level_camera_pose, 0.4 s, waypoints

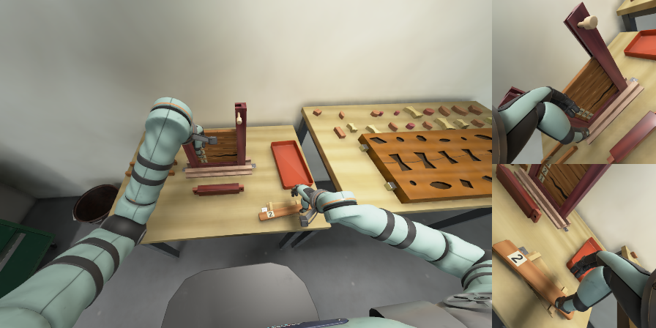R 193 545 242, 0 100 0, -22 0 98, 49, tips 13 8 104, 18 70 105, 4 70 106. L -138 394 351, 0 100 -5, 5 -5 -100, 29, tips 13 -18 104, 18 -60 105, 4 -60 105. Base. Camera 1345, 1 80 60, 100 -1 0
R548636310500600500478500598049t500500500i500500500m500500500 L465598338500600495505495400029t500500500i500500500m500500500 B500500500

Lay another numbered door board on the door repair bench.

R548636310500600500478500598048t499500499 L472593357500600496505496400030t500501500i500499501
